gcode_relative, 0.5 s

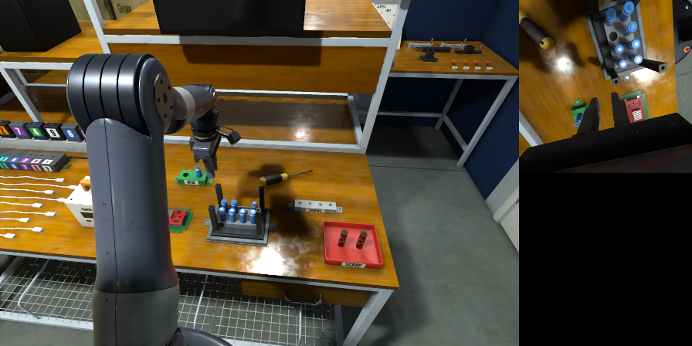R 566 38 164, -2 1 -100, -100 -1 2, 22. Base. Camera -9 -187 710, 72 11 -68, 13 -99 -3

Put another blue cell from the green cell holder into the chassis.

G91 G1 X78.7 Y66.4 Z-37.2 A-0.1 B0.1 C0.0 S21.5
